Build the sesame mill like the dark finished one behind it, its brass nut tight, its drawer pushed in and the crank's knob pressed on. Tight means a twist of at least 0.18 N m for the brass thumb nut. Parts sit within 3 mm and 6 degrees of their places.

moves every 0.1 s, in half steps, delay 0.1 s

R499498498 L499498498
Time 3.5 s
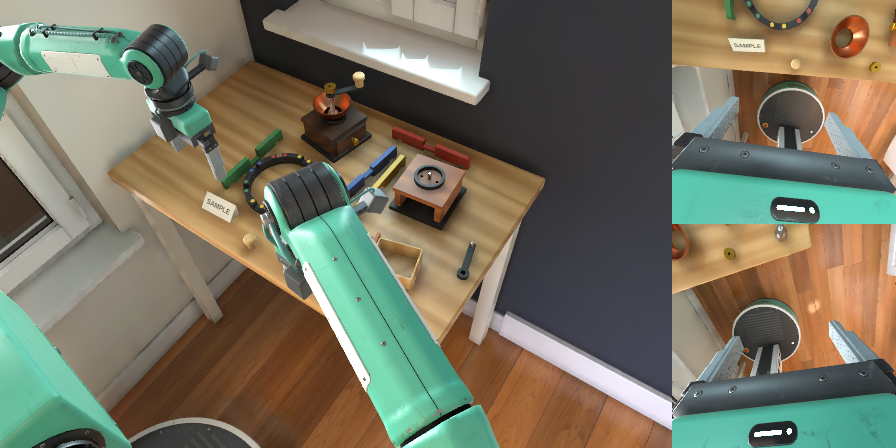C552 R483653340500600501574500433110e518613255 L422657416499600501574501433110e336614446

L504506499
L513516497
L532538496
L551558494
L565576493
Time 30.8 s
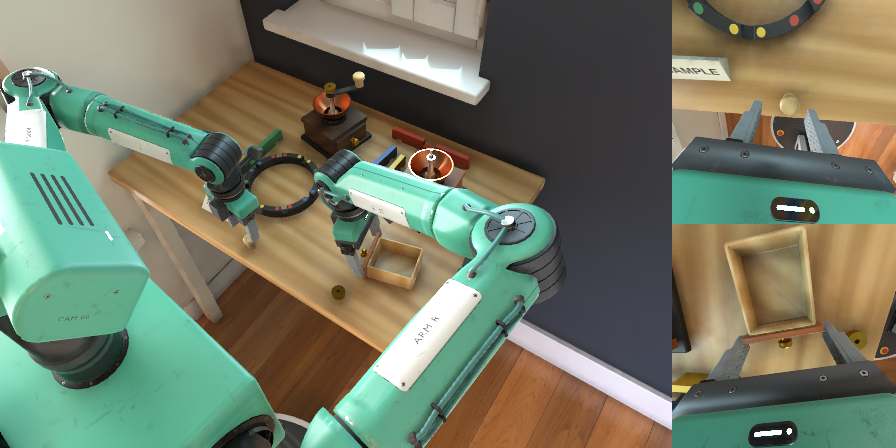C552 R497714403519598492462499408093e542629340 L430711416500600500574500433055e344639445

R503464498502488499500
R508468497501470502500
R511480494501452502500
R515488493501438502500
R518494494500430500500e518490478
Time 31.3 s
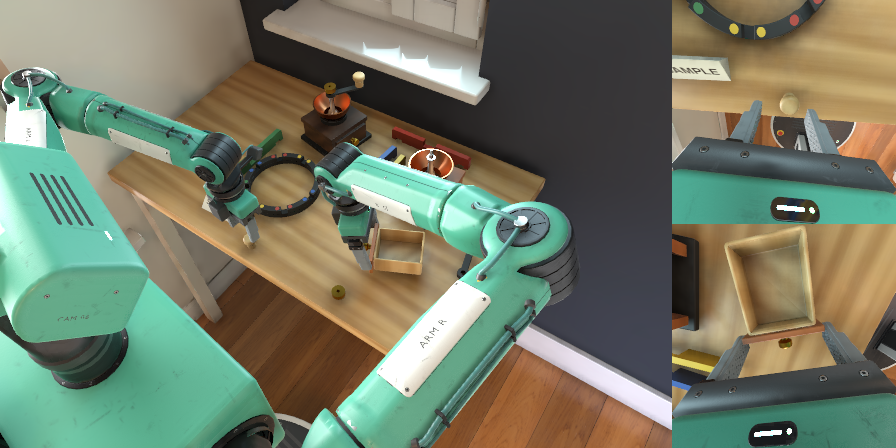C552 R499708403520598498487500401093e544625337 L430711416500600500574500433055e344639445

R518498494500424500500
R516498495502424499500
R515498493501424502500
R515498493501424502500
R516498495501428502500
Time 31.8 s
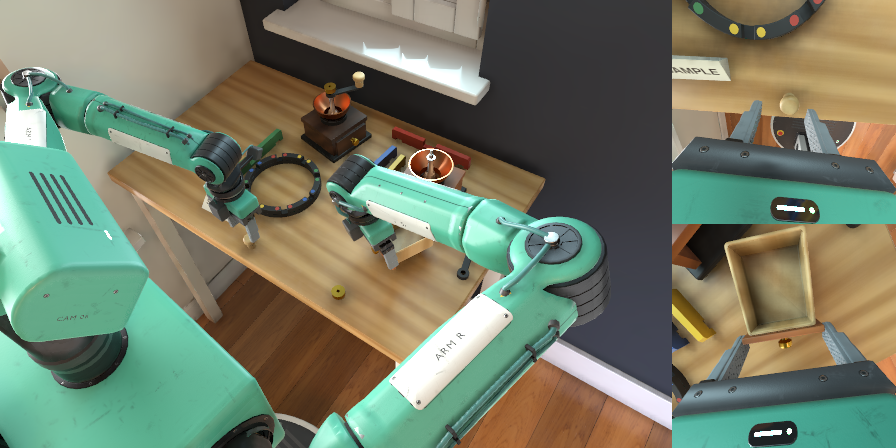C552 R503707402517598511553500415093e550624329 L430711416500600500574500433055e344639445

R517500499502436499500
R517504509500454500500e509504488
R519508518500472500500
R516506521500488500500
R511504514
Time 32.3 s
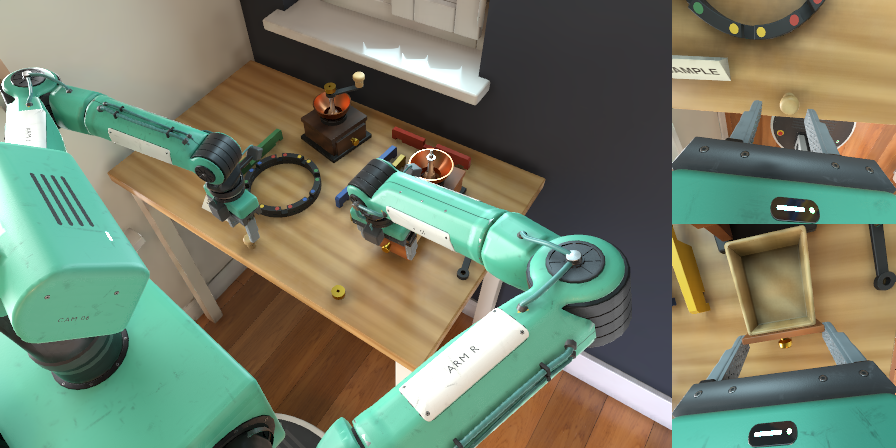C552 R508709404511598517583500445093e555625324 L430711416500600500574500433055e344639445

hold
hold
hold
hold
R502500499
R501502502
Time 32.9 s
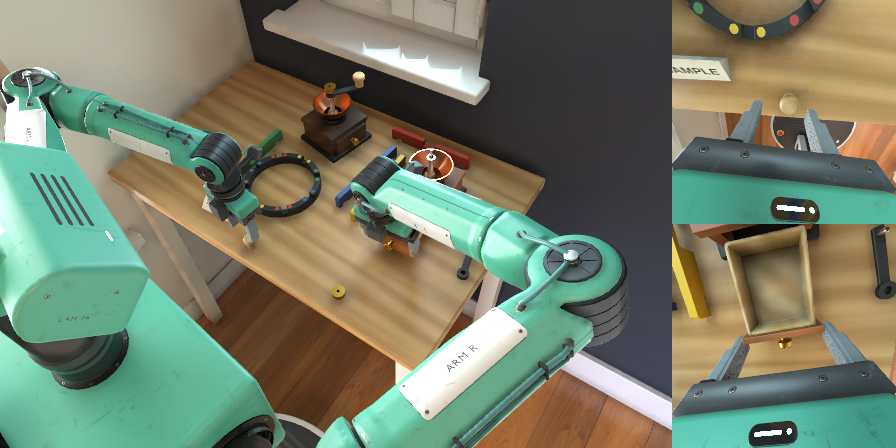C552 R509709406511598517584500446093e554626325 L430711416500600500574500433055e344639445

R504504505
R506504508
R507504509
R506500511
R505498506
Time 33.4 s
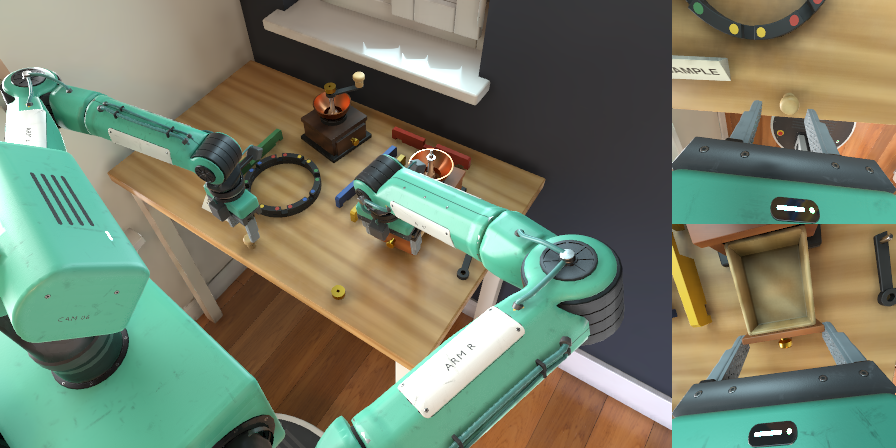C552 R510711408511598517584500446093e554628326 L430711416500600500574500433055e344639445

R502498503
R503498500
hold
hold
hold
R504498505
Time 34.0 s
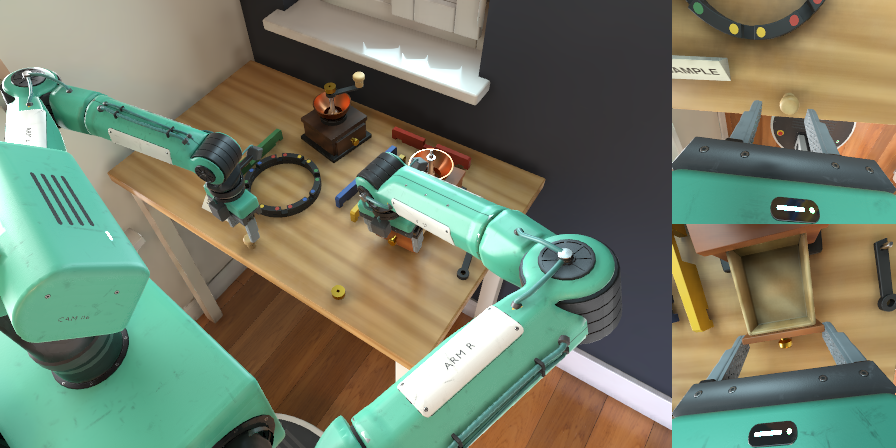C552 R511711409511598517584500446093e554628326 L430711416500600500574500433055e344639445

R510498513
R519500528
R526500540
R531500550
R534498550503500500500
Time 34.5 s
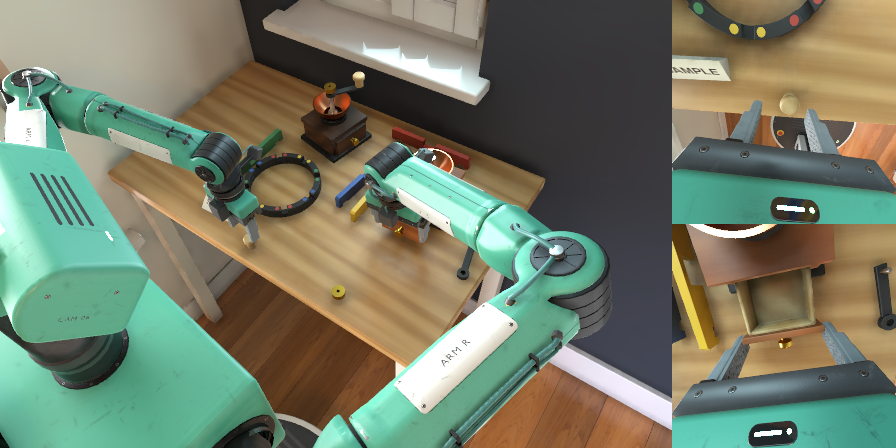C552 R516711417511598516584500446093e552630328 L430711416500600500574500433055e344639445

R530498545
R528498539
R519500528
R513500517
R507500509
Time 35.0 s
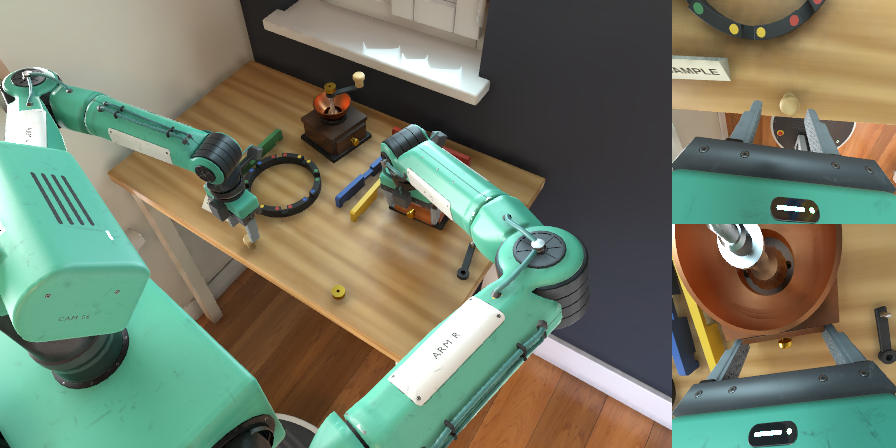C552 R522711427511598517584500446093e549633333 L430711416500600500574500433055e344639445

R505498504
R505498504
hold
hold
R503500500
R500500497
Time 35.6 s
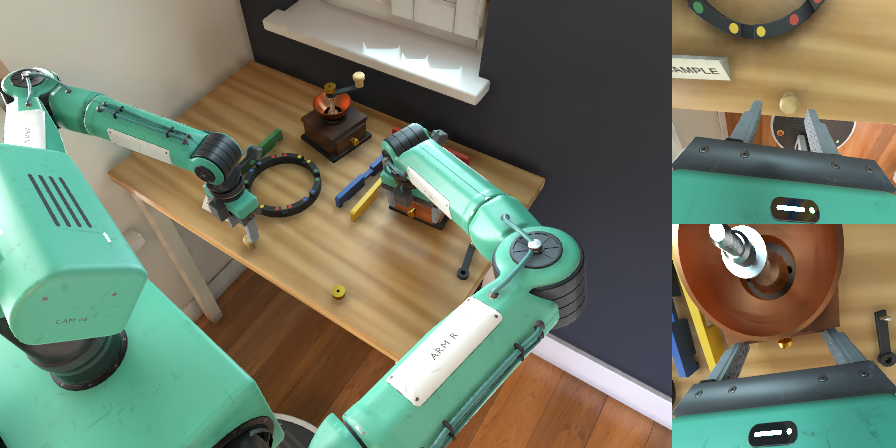C552 R523711427511598517584500446093e548634334 L430710415500600500574500433055e344639445

hold
R500500497500500500500
R503500500
R504500502
hold
